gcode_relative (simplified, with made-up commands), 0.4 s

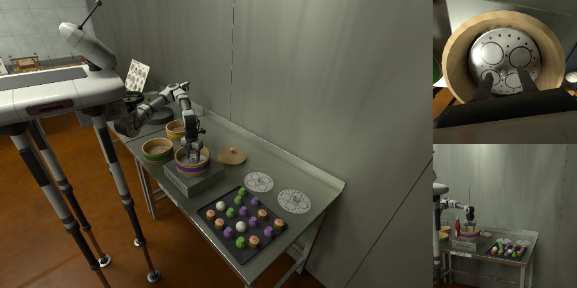R 489 -230 137, 0 0 -100, 46 -89 0, 53. Base. Camera 62 -1104 872, 46 69 -56, 83 -56 -1

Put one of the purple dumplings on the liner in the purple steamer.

G91 G1 X32.6 Y-48.7 Z52.6 A-0.1 B0.0 C-1.2 S52.7
